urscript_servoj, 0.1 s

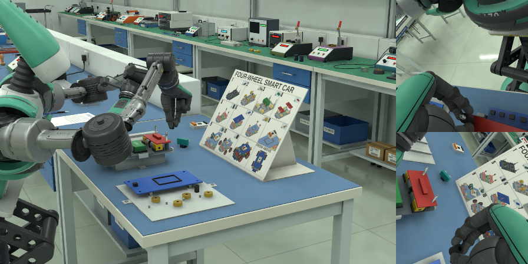R joints 112 39 -68 102 95 -76 5, 535 -22 168, 0 0 -100, 50 86 0, 5, tips 15 35 124, 24 57 125, 6 53 126, -10 43 56, -22 42 50. L joints 100 51 -67 120 126 -82 -48, 365 59 94, -7 -3 -100, 51 86 -6, 9, tips 14 -32 125, 24 -56 126, 6 -56 125, -11 -43 55, -22 -42 51. Torso joints 113. Base. Camera 335 -1601 583, 17 95 -27, 98 -18 -1
servoj([1.9480, 0.6730, -1.1911, 1.7747, 1.6517, -1.3227, 0.0909]) # right
rq_move(243) # right
set_thumb([0.015, 0.035, 0.124]) # right
set_index([0.024, 0.057, 0.125]) # right
set_middle([0.006, 0.053, 0.126]) # right
set_ring([-0.010, 0.043, 0.056]) # right
set_little([-0.022, 0.042, 0.050]) # right
servoj([1.7385, 0.8838, -1.1752, 2.1015, 2.1924, -1.4276, -0.8397]) # left
rq_move(231) # left
set_thumb([0.014, -0.032, 0.125]) # left
set_index([0.024, -0.056, 0.126]) # left
set_middle([0.006, -0.056, 0.125]) # left
set_ring([-0.011, -0.043, 0.055]) # left
set_little([-0.022, -0.042, 0.051]) # left
set_torso([0.113])
set_base([0.000, 0.000, 0.0000])

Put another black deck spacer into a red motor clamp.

servoj([1.9499, 0.6733, -1.1899, 1.7749, 1.6526, -1.3239, 0.0912]) # right
rq_move(255) # right
set_thumb([0.015, 0.045, 0.121]) # right
set_index([0.023, 0.053, 0.124]) # right
set_middle([0.006, 0.047, 0.123]) # right
set_little([-0.021, 0.041, 0.051]) # right
servoj([1.7948, 0.8718, -1.1600, 2.0822, 2.2412, -1.4528, -0.8135]) # left
rq_move(201) # left
set_thumb([0.015, -0.027, 0.125]) # left
set_index([0.023, -0.066, 0.125]) # left
set_middle([0.006, -0.064, 0.125]) # left
set_ring([-0.011, -0.041, 0.059]) # left
set_little([-0.022, -0.041, 0.054]) # left
set_base([0.000, 0.000, -0.0003])
